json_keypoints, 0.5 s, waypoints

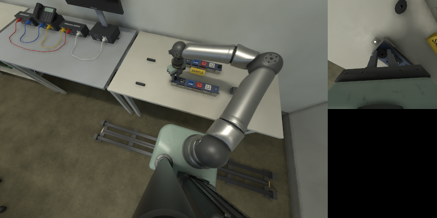R 469 232 56, 0 0 -100, 73 -68 0, 26. Base. Camera -14 166 688, 35 11 -93, 29 -96 0
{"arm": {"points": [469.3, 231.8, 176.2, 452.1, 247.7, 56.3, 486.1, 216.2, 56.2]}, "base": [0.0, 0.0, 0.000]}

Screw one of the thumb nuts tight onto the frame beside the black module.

{"arm": {"points": [469.1, 231.7, 176.2, 470.0, 242.0, 56.3, 468.2, 221.8, 56.2]}, "base": [0.0, -0.1, 0.000]}
